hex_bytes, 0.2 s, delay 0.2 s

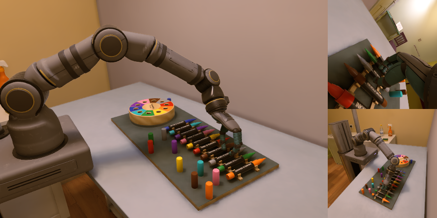R 163 425 644, -10 98 -18, 51 -10 -86, 26, tips 13 20 105, 18 58 105, 3 59 105. Base. Camera 474, -3 40 92, 100 7 0

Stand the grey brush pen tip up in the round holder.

800800800800800800AE1800800800800800800800800800800800800
